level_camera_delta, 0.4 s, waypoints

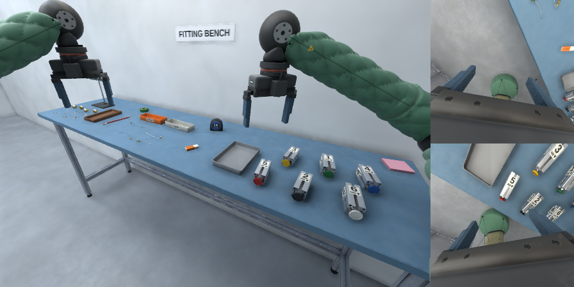R 144 184 477, 0 100 0, 97 0 25, 110. L -391 154 554, 0 100 0, 97 0 25, 110. Camera 420, 0 48 88, 100 0 0

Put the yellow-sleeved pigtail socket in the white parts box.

R444506547503500501477 L501499499500500500500
